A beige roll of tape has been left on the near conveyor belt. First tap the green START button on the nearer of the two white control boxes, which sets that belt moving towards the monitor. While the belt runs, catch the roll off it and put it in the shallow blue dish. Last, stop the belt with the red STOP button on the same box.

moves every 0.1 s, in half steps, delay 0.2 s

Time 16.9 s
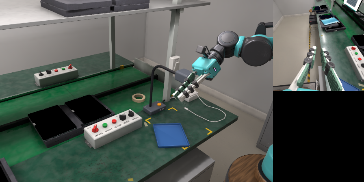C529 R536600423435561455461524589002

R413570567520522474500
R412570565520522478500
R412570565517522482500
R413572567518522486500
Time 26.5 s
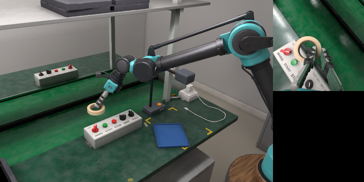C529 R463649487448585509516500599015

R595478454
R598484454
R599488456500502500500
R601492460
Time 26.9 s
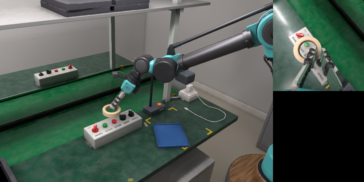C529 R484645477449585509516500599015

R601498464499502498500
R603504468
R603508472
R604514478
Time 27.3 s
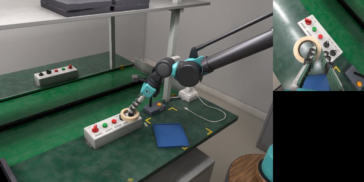C529 R505645469449585510518500598015

R603518486499502498500
R601526498
R600534508
R594540523
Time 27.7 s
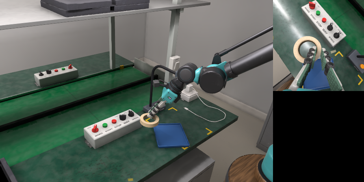C529 R528649466449585510519500598015

R585546536
R569546545
R554542546
R537532539
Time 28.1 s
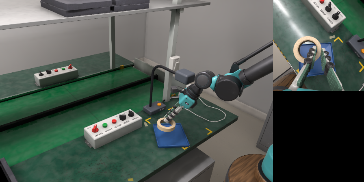C529 R546659473448585509518501598015

R521520527
R508510516
hold
hold
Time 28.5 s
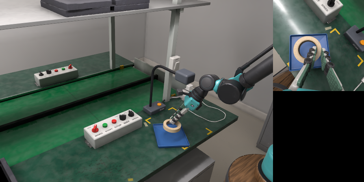C529 R551665479449586509519500598015

hold
hold
R502498499
R500498500
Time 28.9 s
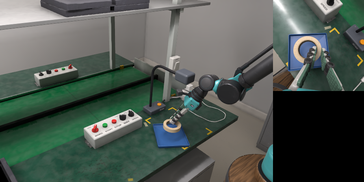C529 R551665479449586510519500598015

hold
R499498498
hold
hold
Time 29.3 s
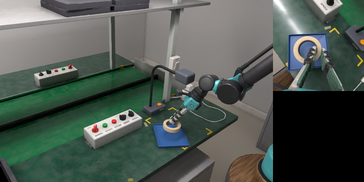C529 R551665479449586510519500598015

hold
hold
hold
hold
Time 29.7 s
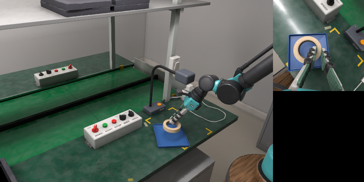C529 R551665479449586510519500598015

hold
hold
hold
R500498500
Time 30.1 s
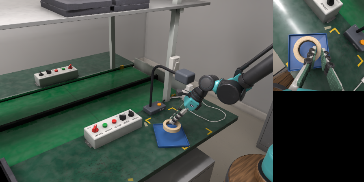C529 R551665479449586510519500598015

R500504500
R501510497
R501522497
R500534496
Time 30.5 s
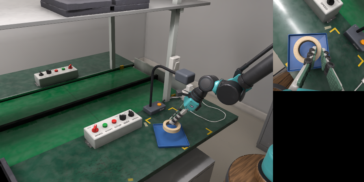C529 R551666479449586510519500598015

R499540498
R501538497
R501528497
R502516499500500500521
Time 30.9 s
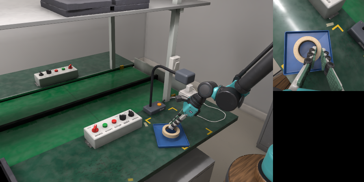C529 R551675479449585510519500598015

R502506499
hold
hold
hold
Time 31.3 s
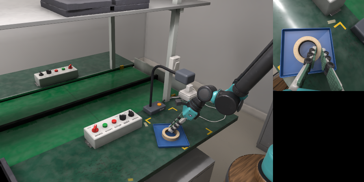C529 R551677479449585510519500598019

R500498500
hold
hold
hold
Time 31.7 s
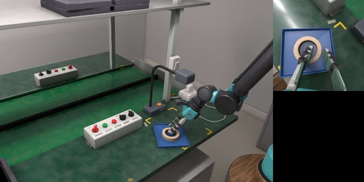C529 R551677479449585510519500598036

hold
hold
R501496497
R502488495
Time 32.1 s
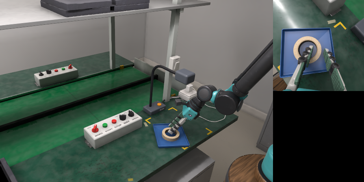C529 R551677479449585510519500598036

R501478488
R499462478
R496444468500500500464
R488426461
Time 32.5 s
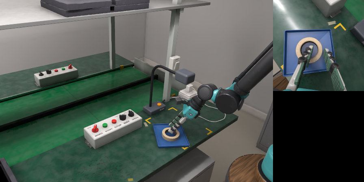C529 R550673476449586510519500598036

R474416460500498500500
R456416465500496500500
R441420470500496500500
R426432481500496500500
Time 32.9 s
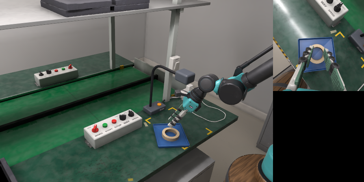C529 R545656468450586509518500598025

R413444490499494498500
R402460500497494499500
R398474505498494501500
R398488509500494500500
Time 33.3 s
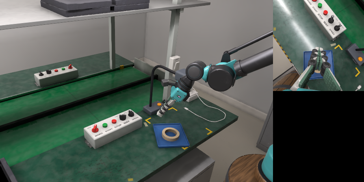C529 R527645466452588507514500599000

R399500515499494498500
R400512517499494498500
R404522520500496500500
R407534520
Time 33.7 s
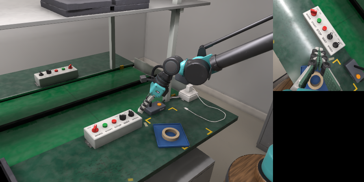C529 R505645469454588504510500600000

R412542522501498502500
R424546520
R439544517
R455536513
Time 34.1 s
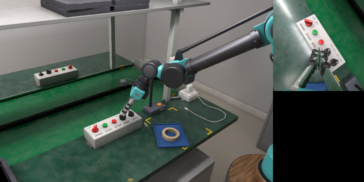C529 R486654474454588504508500600000

R472526506500500500500
R488518502
R498514501
R502510499
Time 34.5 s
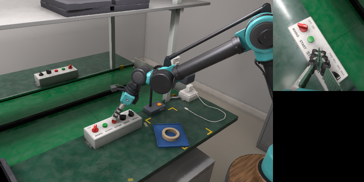C529 R478661476454589504508500600000

R502506499
hold
R502496499
R504472500
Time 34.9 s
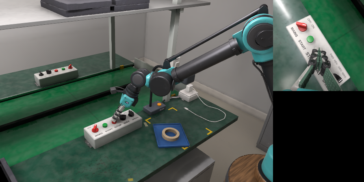C529 R478663476453588504508500600000

R511444499500500500540
R523420497500500500540
R535408497500500500540
R548412497501500502540
